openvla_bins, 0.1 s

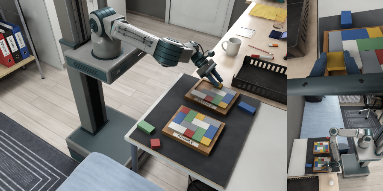R 387 -68 1250, 65 76 2, -61 54 -59, 36. Base. Camera 852, 0 -74 -67

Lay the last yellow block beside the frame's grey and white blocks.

128 130 129 128 128 128 77 128 128 128
